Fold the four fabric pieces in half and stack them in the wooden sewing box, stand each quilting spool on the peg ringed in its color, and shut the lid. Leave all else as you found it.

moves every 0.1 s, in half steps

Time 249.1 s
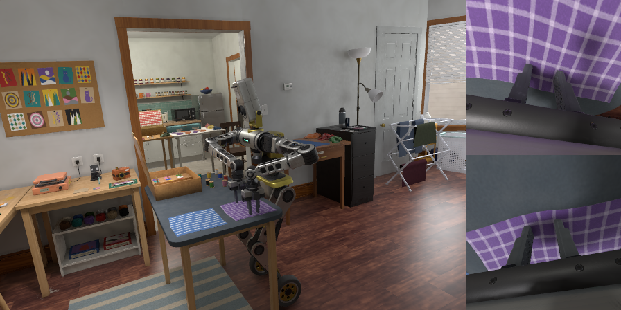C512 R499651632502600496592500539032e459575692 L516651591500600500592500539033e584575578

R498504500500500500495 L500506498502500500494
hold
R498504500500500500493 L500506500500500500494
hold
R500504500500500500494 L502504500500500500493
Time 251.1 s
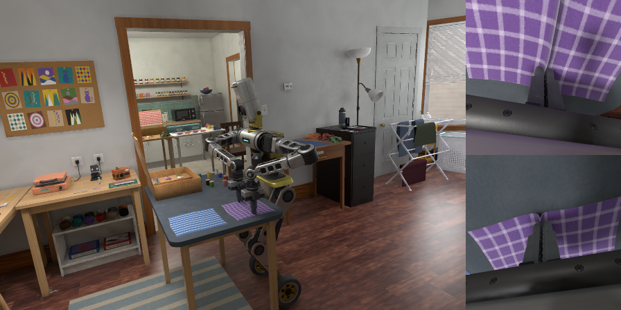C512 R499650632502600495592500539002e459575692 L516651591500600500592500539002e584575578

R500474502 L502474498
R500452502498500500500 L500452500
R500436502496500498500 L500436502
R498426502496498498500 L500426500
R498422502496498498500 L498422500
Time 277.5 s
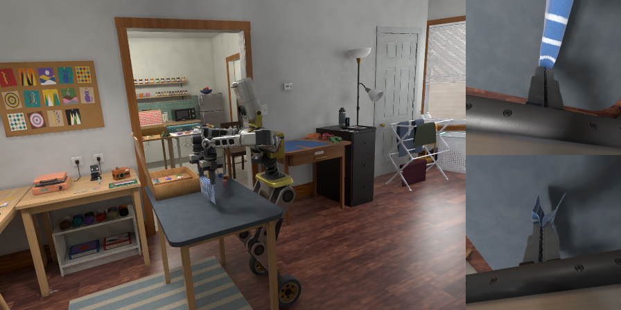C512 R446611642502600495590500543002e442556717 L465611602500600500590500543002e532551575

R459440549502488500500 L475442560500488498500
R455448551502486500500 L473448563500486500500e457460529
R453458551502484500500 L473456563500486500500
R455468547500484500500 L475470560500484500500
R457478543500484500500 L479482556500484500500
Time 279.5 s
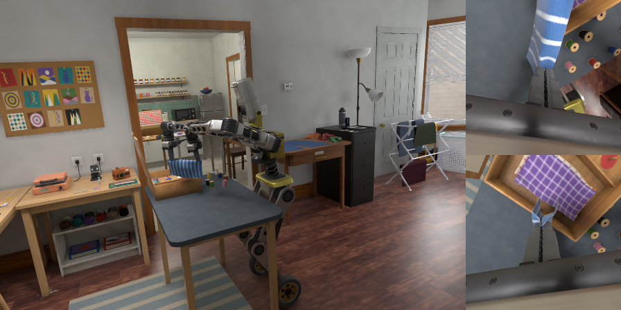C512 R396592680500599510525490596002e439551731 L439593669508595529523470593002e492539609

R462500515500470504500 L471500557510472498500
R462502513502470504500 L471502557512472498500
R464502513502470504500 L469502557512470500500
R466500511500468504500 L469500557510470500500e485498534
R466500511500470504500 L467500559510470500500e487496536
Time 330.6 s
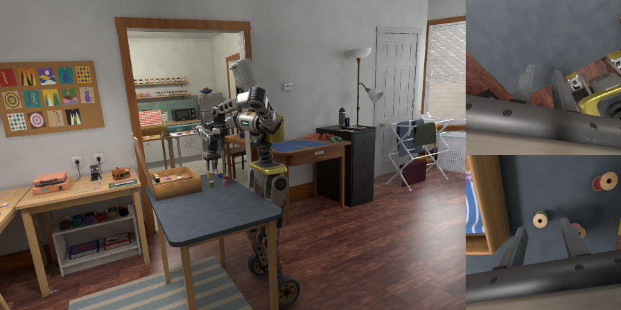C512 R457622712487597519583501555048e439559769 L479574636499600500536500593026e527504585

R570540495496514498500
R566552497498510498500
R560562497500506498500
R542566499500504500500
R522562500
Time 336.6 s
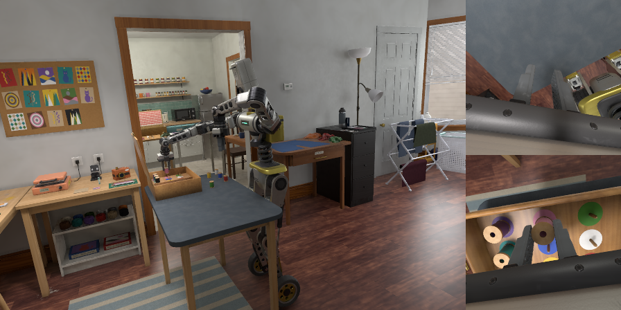C512 R367626749490598519588500547029e438556766 L479574636499600500536500593026e527504585

hold
hold
R500504500
R498506498
R498508498
R500510500
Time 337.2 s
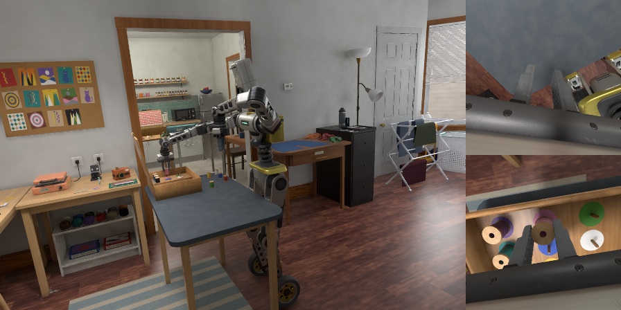C512 R367627749490598519588500547029e438556765 L479574636500600500536500593026e527504585

R502512500
R500512498
R500510498
R500510500
R500510502
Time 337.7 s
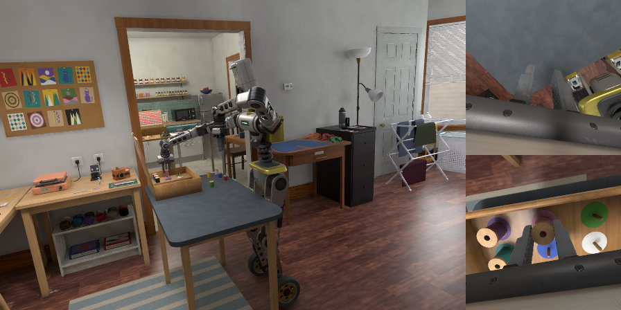C512 R367630749490598519588500547029e438558765 L479574636500600500536500593026e527504585

R500512500
R500512500
R500510500
R500510500
R500508500
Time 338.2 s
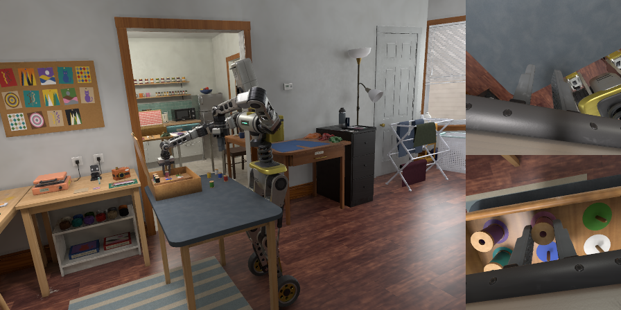C512 R367633749490598519588500547029e438560763 L479574636500600500536500593026e527504585

hold
hold
R500500500500500500510
R500500500500500500504
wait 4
R500500500500500500505
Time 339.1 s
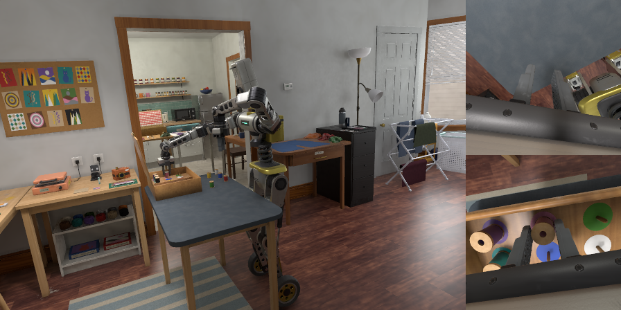C512 R367633749490598519588500547033e438560763 L479574636500600500536500593026e527504585

hold
hold
R500494500
R500482500
R500474500
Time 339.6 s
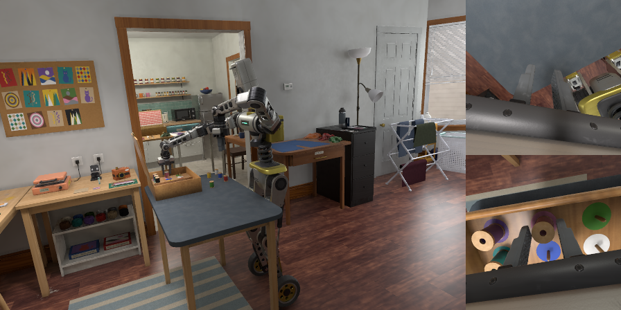C512 R367632749490598519588500547038e438559764 L479574636500600500536500593026e527504585

R502470500
R506470500
R510474500
R508482500
hold
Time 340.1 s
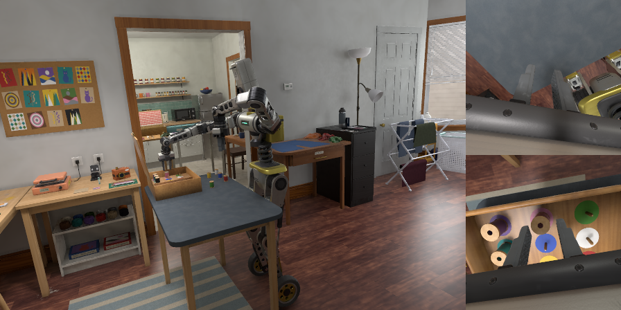C512 R369624749490598519588500547038e438555769 L479574636500600500536500593026e527504585

hold
R502500500500500500512
R514494500498500500500
R528486503498500498500
R546478505496500498500
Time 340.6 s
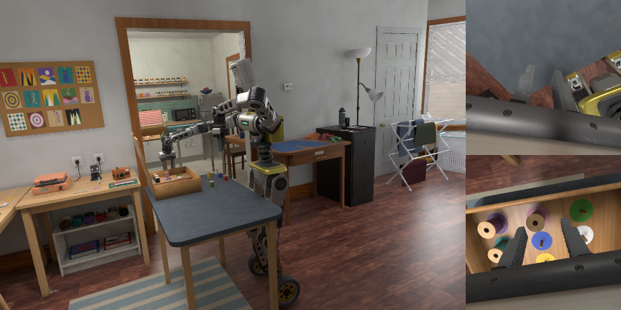C512 R372623749490598518588500547050e440554773 L479574636500600500536500593026e527504585

R560476505494500496500
R572482507492500496500
R580492508492500496500
R586498506494500494500e539484561
R588500506494500494500
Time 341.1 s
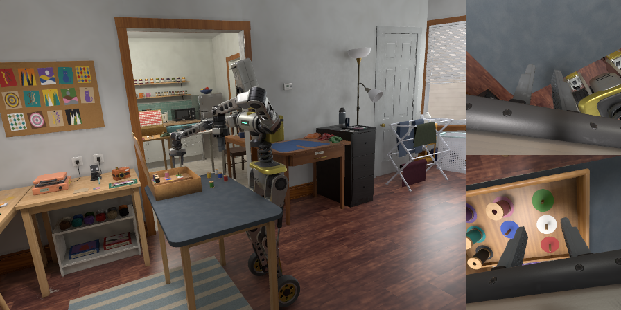C512 R390619751492599512588501547050e449550791 L479574636500600500536500593026e527504585

R588500506494500496500
R590502506494500494500
R588502506492500494500
R586502508492500496500
R586502508494500496500
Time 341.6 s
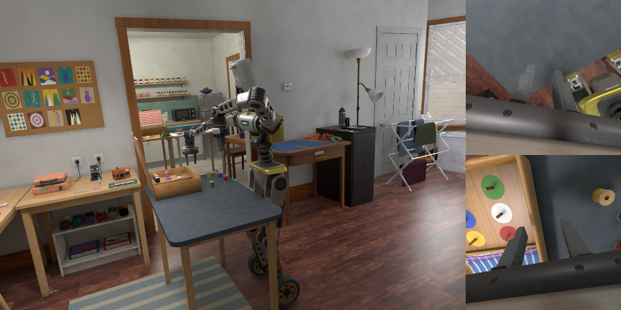C512 R416619753496600506588501547050e462548805 L479574636500600500536500593026e527504585

R586504508496500496500
R586512512496500496500
R586518512
R586524512496500496500
R582528512
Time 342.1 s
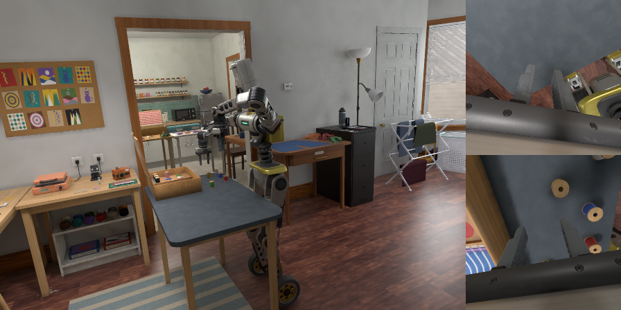C512 R440622756499600502588500547050e476546814 L479574636500600500536500593026e527504585

R578532513496500498500
R576536513496500498500
R574544513
R568552515
R548556511
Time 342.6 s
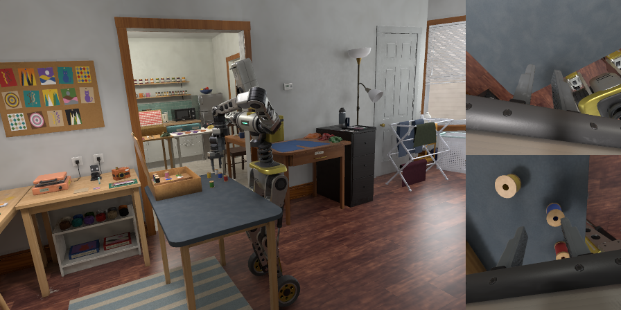C512 R461634760500600500588500547050e484543818 L479574636500600500536500593026e527504585

R526556506
R510548502
R502536500
R500520500
hold
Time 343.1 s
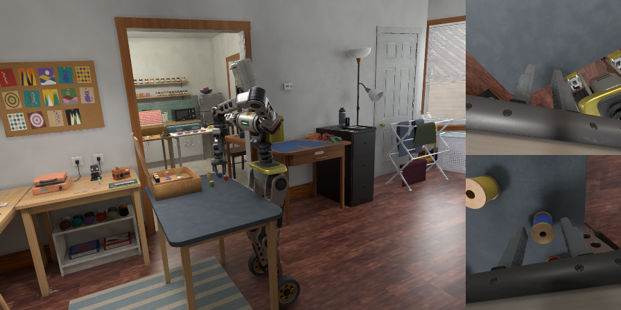C512 R464645760500600500588500547050e480546816 L479574636500600500536500593026e527504585

hold
hold
R500500500500500500490
hold
hold
hold
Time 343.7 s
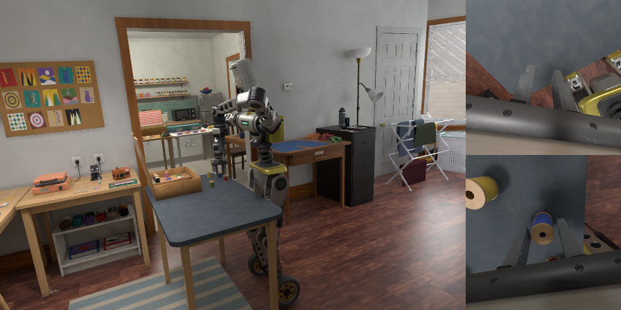C512 R464645760500600500588500547040e480546816 L479574636500600500536500593026e527504585

R500500500500500500495
hold
R500500500500500500494
hold
hold
hold
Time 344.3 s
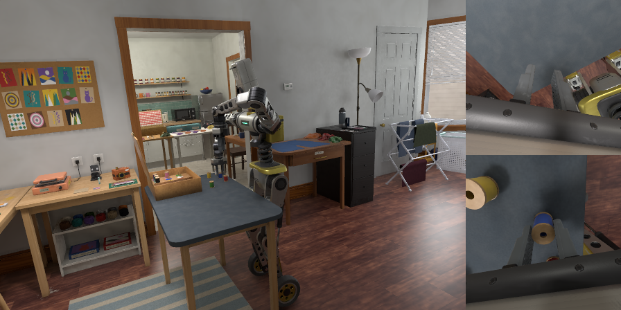C512 R464645760500600500588500547030e480546816 L479574636500600500536500593026e527504585

R500500500500500500490
hold
hold
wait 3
R500484500
R496466498
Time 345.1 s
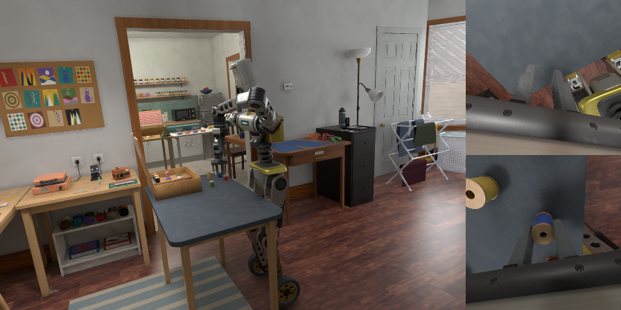C512 R464644761500600500588500547029e480546816 L479574636500600500536500593026e527504585

R488452496
R478444494
R458440487
R440442481
R430448479
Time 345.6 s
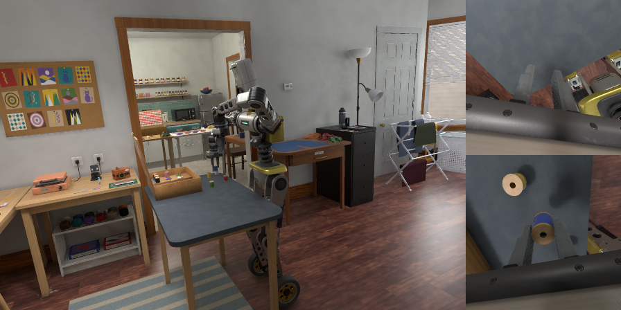C512 R455629758500600500588500547029e483543817 L479574636499600500536500593026e527504585

R426456479
R424460481
R420464480
R418468480e450508475
R416474480e449506471
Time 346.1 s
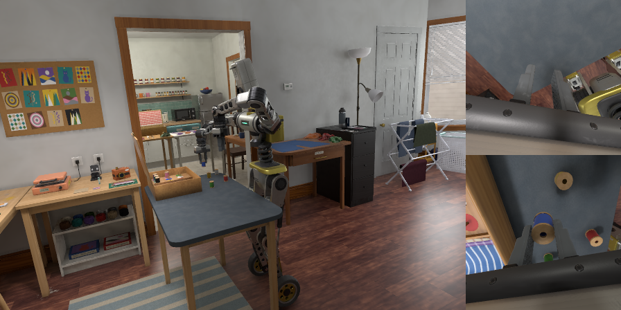C512 R436619752500600500588500547029e471546812 L479574636499600500536500593026e527504585

R416484480e447506465
R416490480e449506463
R416494480e449502459
R414496480e451508455
R414498480e451506451
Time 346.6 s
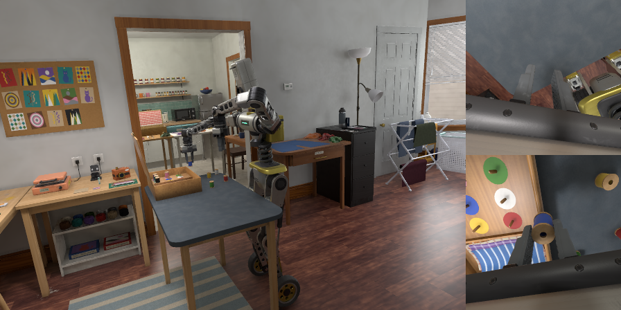C512 R410615746501600500588500547029e457548800 L479574636499600500536500593026e527504585

R416500480e453508447
R414500478e455510443
R414504478e453506435
R412510478
R416518478
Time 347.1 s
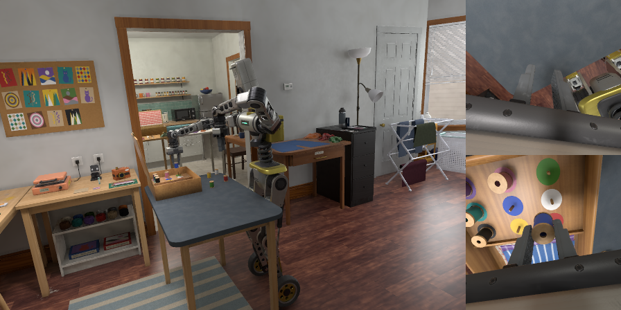C512 R386615740501600500588499547029e443550783 L479574636500600500536500593026e527504585

R432528483
R448534487
R464536491
R478534496
R490522500
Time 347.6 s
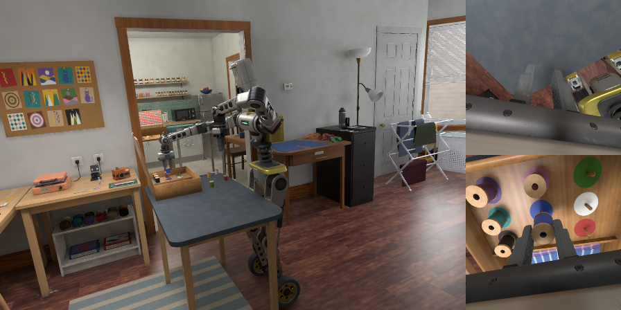C512 R373624737500600500588500547029e438555766 L479574636499600500536500593026e527504585

R496508500
hold
hold
hold
R502502500
R502506500
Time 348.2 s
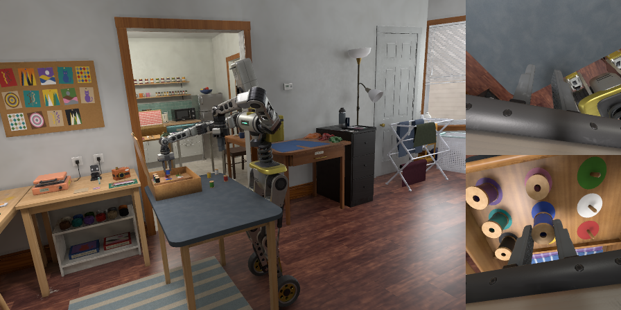C512 R373625737500600500588500547029e437556765 L479574636500600500536500593026e527504585

R500510500
R500510498
R500510498
R500512500
R500512502
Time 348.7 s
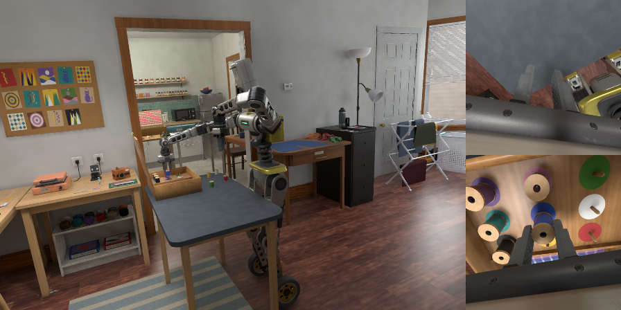C512 R373628736500600500588500547029e437557764 L479574636500600500536500593026e527504585

R500510502
R500510500
R500512498
R500512500
R500510500
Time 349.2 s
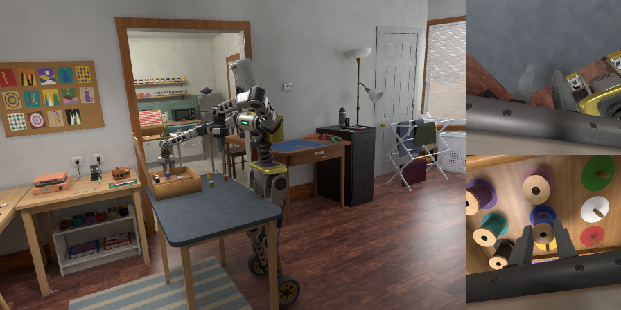C512 R373631737500600500588500547029e438559763 L479574636500600500536500593026e527504585

R500510500
R500510500
R500506500
hold
R500500500
hold
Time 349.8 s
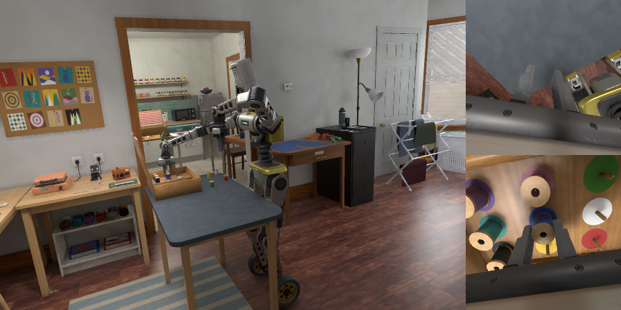C512 R373633736500600500588500547029e438559763 L479574636500600500536500593026e527504585

R500500500500500500510
R500500500500500500504
hold
R500500500500500500505
hold
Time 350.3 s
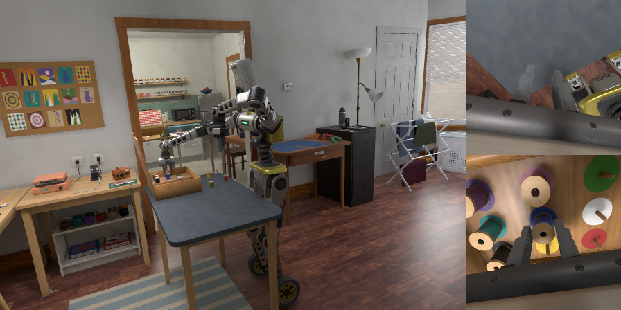C512 R373633736500600500588500547038e438560763 L479574636500600500536500593026e527504585

hold
R500498500
R500490500
R500480502
R502472502
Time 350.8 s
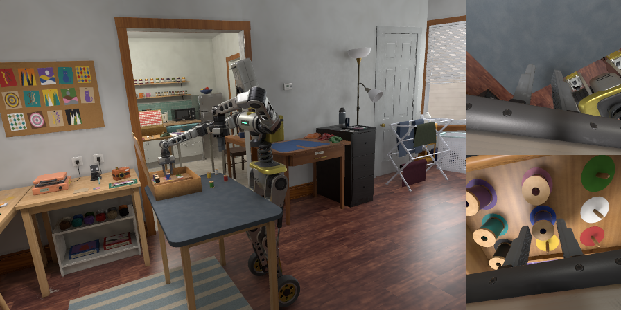C512 R373630737500600500588500547038e438558764 L479574636500600500536500593026e527504585

R504470500
R506472502
R508476504
R506486502
hold
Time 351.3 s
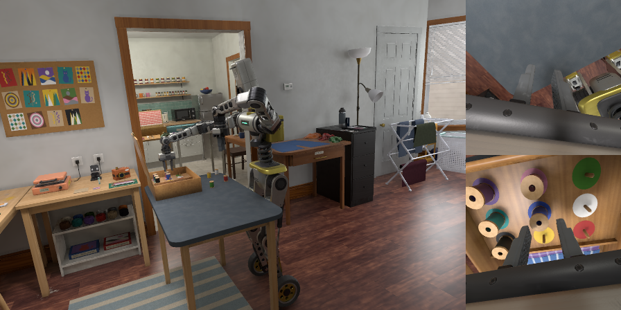C512 R375624737500600500588500547038e438555768 L479574636500600500536500593026e527504585

hold
R500500500
R504498502500500500510
R514494506
R526488510
R542482519
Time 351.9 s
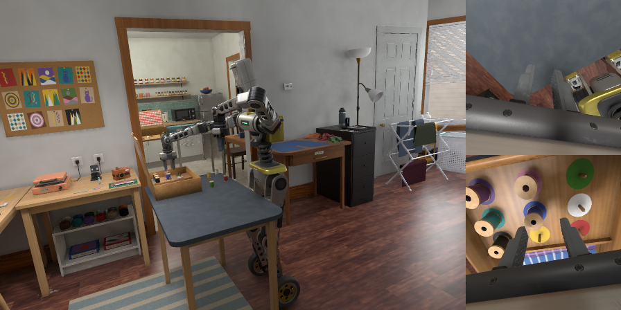C512 R378623738500600500588500547048e440554773 L479574636500600500536500593026e527504585

R556480525500502498500
R567484529
R573490531
R577496533
R579500534
